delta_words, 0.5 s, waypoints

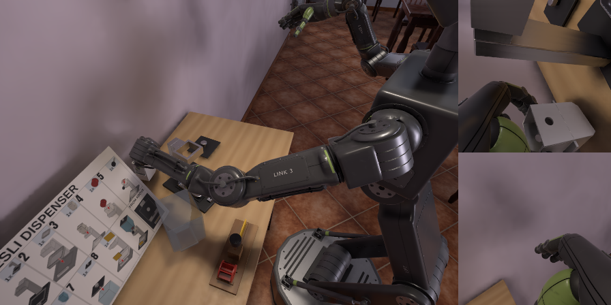R 220 327 1028, -75 63 -21, -31 -6 95, 96, tips 15 -12 123, 21 106 124, 4 106 125, -13 107 122, -28 104 102. L -321 664 664, -58 80 17, -28 0 -96, 55, tips 15 -10 125, 24 -80 125, 7 -80 125, -10 -40 62, -21 -39 56. Base. Camera 762, -1 69 73, 100 1 0

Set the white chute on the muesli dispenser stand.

R near 1 tipaway 0 L right 13 up 92 near 26 tipnear 1 cw 8 tipleft 2 close 15t501479498i499512499m500512498r500499495l500499496 B500500500
